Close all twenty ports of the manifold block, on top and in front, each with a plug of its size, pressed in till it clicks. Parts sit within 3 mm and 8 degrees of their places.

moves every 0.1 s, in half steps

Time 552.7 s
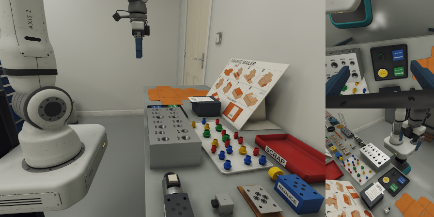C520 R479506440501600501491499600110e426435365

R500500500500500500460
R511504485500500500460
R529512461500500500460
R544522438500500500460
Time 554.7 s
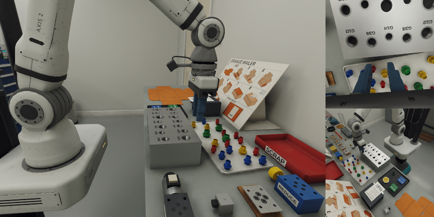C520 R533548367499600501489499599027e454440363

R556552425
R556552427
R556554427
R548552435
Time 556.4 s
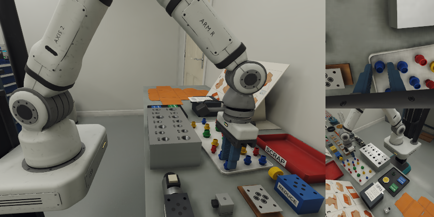C520 R550570347500600500488500599027e479452354

hold
hold
R500500498500500500473
hold
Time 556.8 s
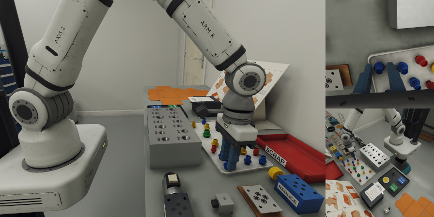C520 R550571347500600500488500599027e480453354

R500500500
hold
hold
hold
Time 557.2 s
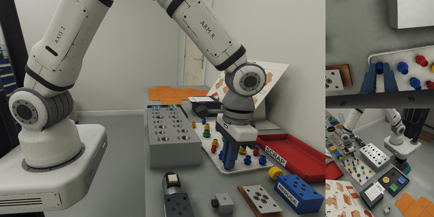C520 R550571347500600500488500599012e480453354

R498492500
R492468502
R484442503
R468424505
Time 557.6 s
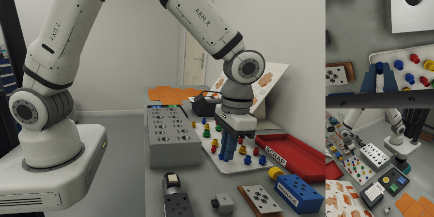C520 R548564347500600500488500599012e475450355

R453420508
R437428511
R425440512
R417456513
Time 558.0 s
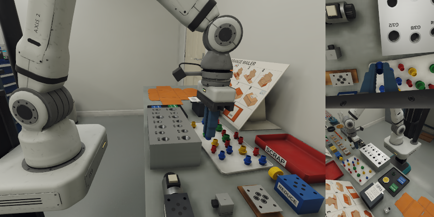C520 R533548349501600500488500599012e458441357

R409468515
R405482516
R407494516
R423502512
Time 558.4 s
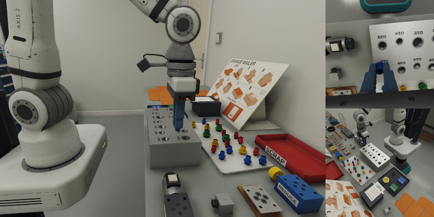C520 R513545352500600500488500599012e438436359

R443504510
R471504506
R490502502
hold
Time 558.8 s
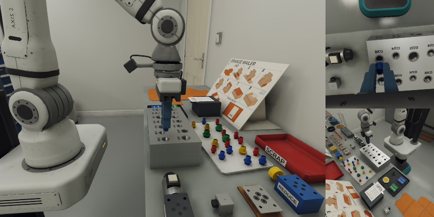C520 R507546353500600500488500599012e431435360

hold
R500518500
R500536498
R500536498
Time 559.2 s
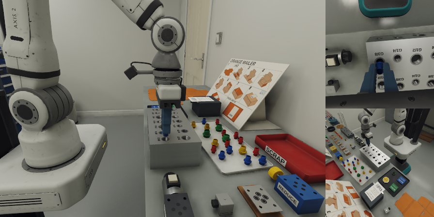C520 R507551353500600500488500599012e434435360

R500528500
R500528500
R500530500
R500526500
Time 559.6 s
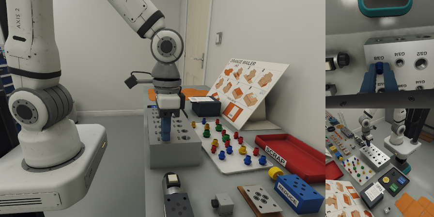C520 R507555353500600500488500599012e438436359

hold
hold
R500508500
R500502500500500500510
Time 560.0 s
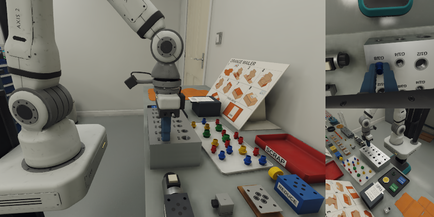C520 R507555353500600500488500599012e438436359

R500500500
hold
hold
R500496500
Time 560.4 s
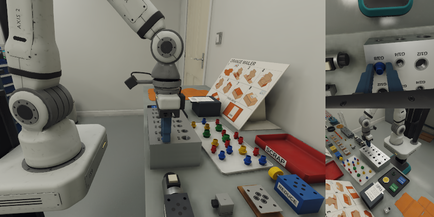C520 R507555353500600500488500599022e438436359

R500476500
R507458503500500500505
R537464511500498500500
R572480520500494500500
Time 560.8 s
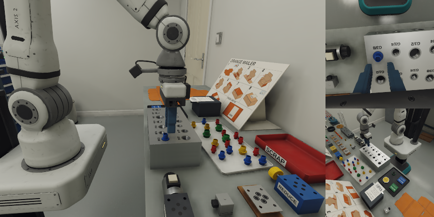C520 R512548355500600500486500599027e436436360

R589498526500492502500
R590510528500490500500
R585522525500488500500
R583532523502488500500
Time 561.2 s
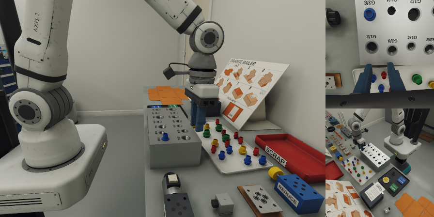C520 R531551361499600500479500598027e454440361

R578546522502490498500
R570554520500490498500
R550554514500490498500
R531548510
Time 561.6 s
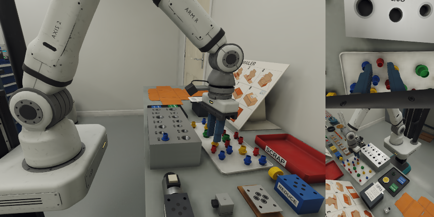C520 R545562365500600500471500596027e470447362

R513528505500496500500
R502508502500498500500
hold
hold
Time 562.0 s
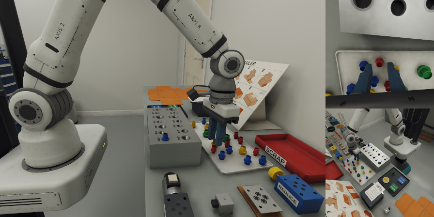C520 R545564365500600500470500596027e474449363

hold
hold
R500516500
R500532500
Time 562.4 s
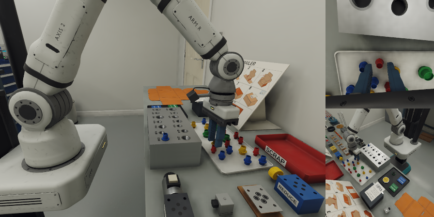C520 R546567365500600500471500596027e474449363

R500532500
R498520498
R498510498
R500502500
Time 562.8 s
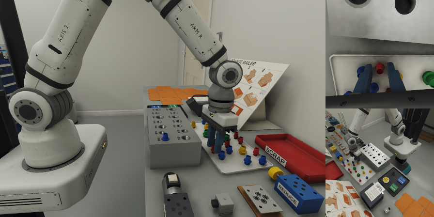C520 R545571365500600500471500596027e477451363

hold
R500498500500500500473
R500500500
hold
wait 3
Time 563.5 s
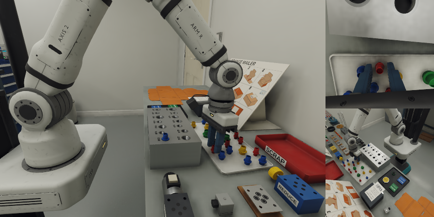C520 R546571365500600500471500596023e477451363

hold
hold
hold
hold
R500496500
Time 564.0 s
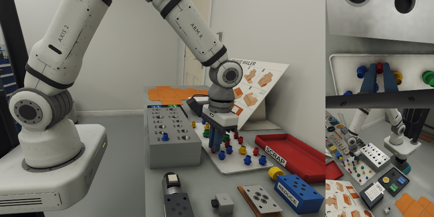C520 R546571365500600500471500596012e477451363

R496472499500502500500
R489444498500504500500
R473424500500506500500
R459420498500508500500
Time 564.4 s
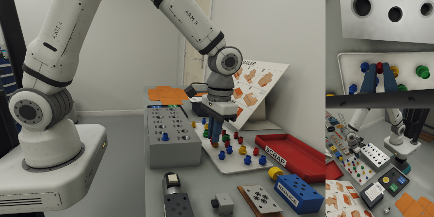C520 R543560365500600500473500596012e469446362

R442426496500510500500
R427438495500510500500
R417452495500510502500
R409464497500508502500
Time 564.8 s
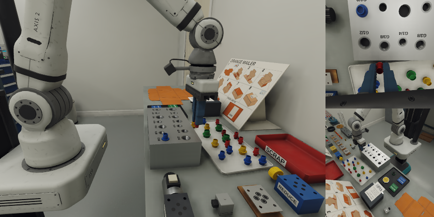C520 R528547364501600500480500598012e450438362

R407480495500508500500
R407494495500510500500
R422504496500508502500
R440510496
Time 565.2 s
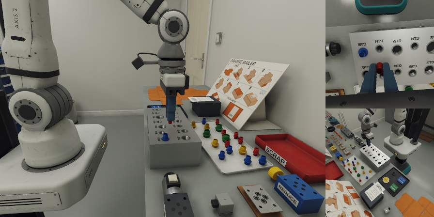C520 R508545362501600500487500599012e432435361

R469508498500502502500
R490504500
hold
hold
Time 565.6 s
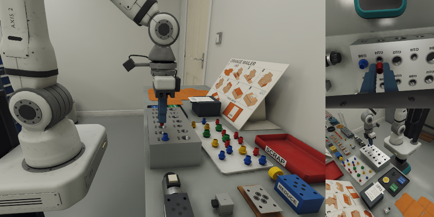C520 R504546362500600500488500599012e429435361

R500516500
R500534500
R502536500
R500528498
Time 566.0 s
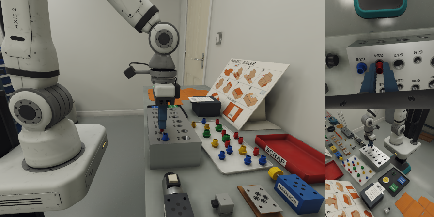C520 R504552362500600500488500599012e433435361

R500526498
R500532500
R500526500498500500500
R500516500
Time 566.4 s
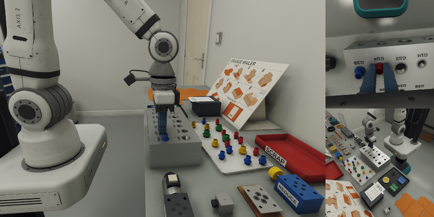C520 R504555362500600500488500599012e436435361

hold
hold
R500508500
R500502500500500500510
hold
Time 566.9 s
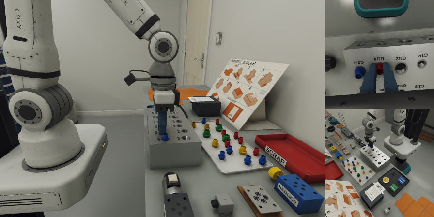C520 R504555362500600500487500599012e435436361

hold
hold
R500496500
R500474500
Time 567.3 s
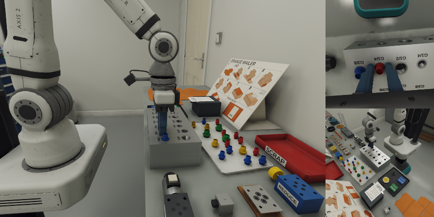C520 R504555362500600500488500599022e435436361

R505456505500500500508
R532458528
R563474554
R578496569
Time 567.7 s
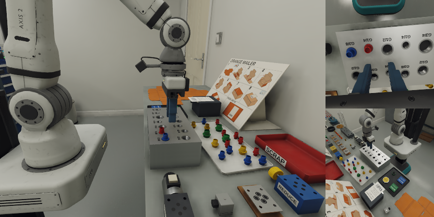C520 R513547370500600500488500599030e436436362

R581512573
R580522571
R580528571
R578532569
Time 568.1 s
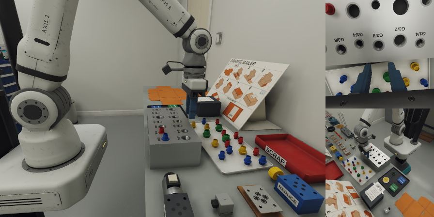C520 R530552386500600500488500599030e454440368

R576536570
R576540568
R573544564
R560544553
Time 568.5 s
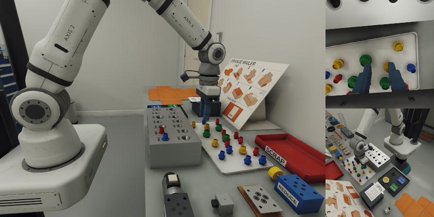C520 R544559399500600500487500599030e472449376

R543540538
R523522520
hold
R500500500
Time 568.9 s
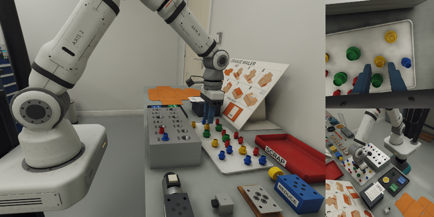C520 R550564404500600500488500599030e478454380

hold
R500502500
R500516498
R498530498
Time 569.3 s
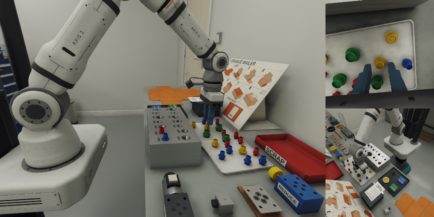C520 R550567404500600500488500599030e479454380

R498530500
R498520500
R500510500
hold
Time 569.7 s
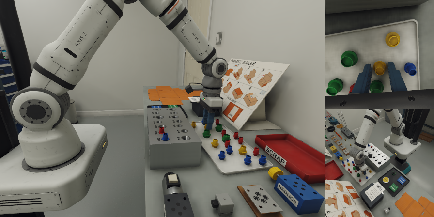C520 R550571404500600500487500599030e481456381

hold
R500498500500500500471
hold
hold
hold
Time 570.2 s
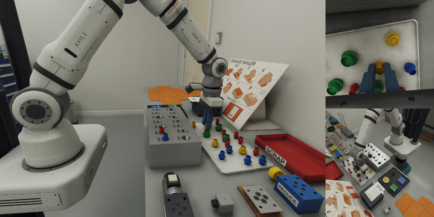C520 R550571404500600500487500599015e481456381

hold
hold
R498496498
R492474493
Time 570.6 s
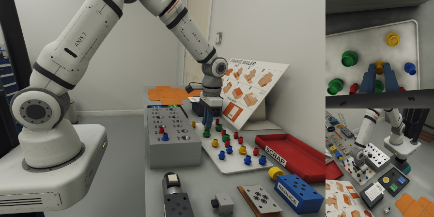C520 R550570404500600500487500599014e481456381

R483448487
R466434476
R450434468
R438440460
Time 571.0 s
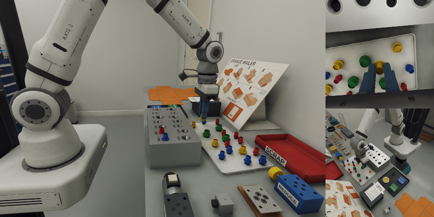C520 R542556398501600500487500599014e470448376

R433448455
R430458451
R426466448
R424474449
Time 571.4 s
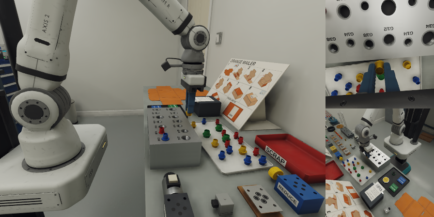C520 R526548387501600500487500599014e453440369

R423482447
R423488447
R423492447
R433498455
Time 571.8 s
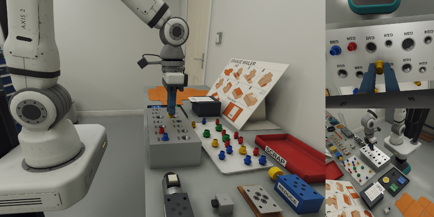C520 R509546376501600500488500599014e436436363

R450502466
R474502481
hold
hold
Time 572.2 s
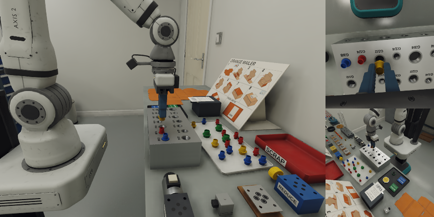C520 R504546372500600500488500599014e429435362

hold
R500518500
R502534500
R502534500
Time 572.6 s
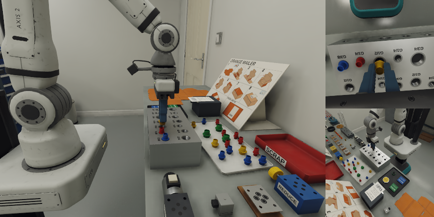C520 R505551372500600500487500599014e432435362

R500526500
R498528500
R500532500
R500526500
